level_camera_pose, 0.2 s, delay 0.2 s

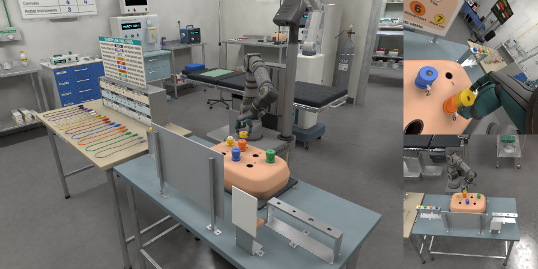R 169 552 1251, 0 100 -1, -91 1 40, 21, tips 13 15 104, 13 60 105, 6 38 53. Base. Camera 757, -2 40 92, 100 4 0
R542638563500600499409501540021t500500500i500500500m500500500 B500500500

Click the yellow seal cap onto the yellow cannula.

R528641578500600499416500554006t501517496i502483496
